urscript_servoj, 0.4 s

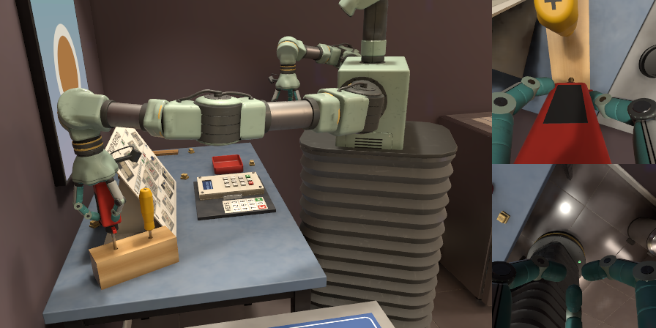R joints 103 79 -88 127 -123 125 -25, 341 -384 1049, 0 0 -100, -86 -50 0, 20, tips 0 -18 133, 16 9 133, -15 9 133. L joints 97 49 -94 43 -127 121 119, 561 522 1024, -6 -5 -100, -97 23 5, 41, tips 0 24 145, 37 -11 148, -13 -18 143. Torso joints 384. Base. Camera 7 1225 1446, 29 -89 -35, -96 -29 -4
servoj([1.7955, 1.3861, -1.5312, 2.2179, -2.1425, 2.1759, -0.4379]) # right
rq_move(220) # right
set_thumb([0.000, -0.018, 0.133]) # right
set_index([0.016, 0.009, 0.133]) # right
set_middle([-0.015, 0.009, 0.133]) # right
servoj([1.7004, 0.8628, -1.6465, 0.7558, -2.2094, 2.1170, 2.0762]) # left
rq_move(182) # left
set_thumb([0.000, 0.024, 0.145]) # left
set_index([0.037, -0.011, 0.148]) # left
set_middle([-0.013, -0.018, 0.143]) # left
set_torso([0.384])
set_base([0.000, 0.000, 0.0000])

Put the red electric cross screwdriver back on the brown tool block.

servoj([1.7955, 1.3872, -1.5311, 2.2186, -2.1425, 2.1756, -0.4382]) # right
set_index([0.015, 0.008, 0.133]) # right
set_middle([-0.015, 0.008, 0.133]) # right
servoj([1.6549, 0.8747, -1.6193, 0.7775, -2.1960, 2.0711, 2.1123]) # left
rq_move(210) # left
set_thumb([-0.001, -0.003, 0.131]) # left
set_index([-0.008, 0.011, 0.121]) # left
set_middle([0.011, 0.000, 0.126]) # left
